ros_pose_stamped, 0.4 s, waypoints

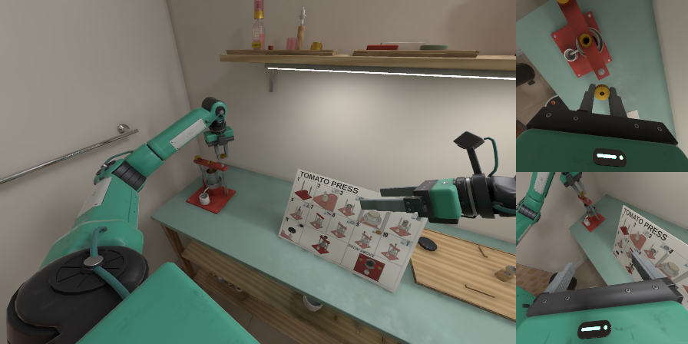R 510 -15 385, 13 81 -58, 91 -33 -25, 110. L 588 552 271, 8 4 -100, 89 -46 5, 26. Base. Camera 128 51 657, 67 45 -58, 56 -83 0
right_pose: {position: {x: 0.5099, y: -0.0154, z: 0.3847}, orientation: {x: -0.757, y: -0.464, z: -0.300, w: 0.349}}
right_gripper: {position: 0.1100}
left_pose: {position: {x: 0.5881, y: 0.5522, z: 0.2707}, orientation: {x: 0.852, y: 0.521, z: 0.044, w: 0.003}}
left_gripper: {position: 0.0260}
base: {forward: 0.0000, left: 0.0000, turn_left: 0.000}

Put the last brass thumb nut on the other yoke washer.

right_pose: {position: {x: 0.5098, y: -0.0155, z: 0.3847}, orientation: {x: -0.757, y: -0.464, z: -0.300, w: 0.349}}
left_pose: {position: {x: 0.5916, y: 0.5589, z: 0.2396}, orientation: {x: 0.853, y: 0.522, z: 0.003, w: -0.001}}
left_gripper: {position: 0.0170}
base: {forward: 0.0000, left: 0.0001, turn_left: 0.000}
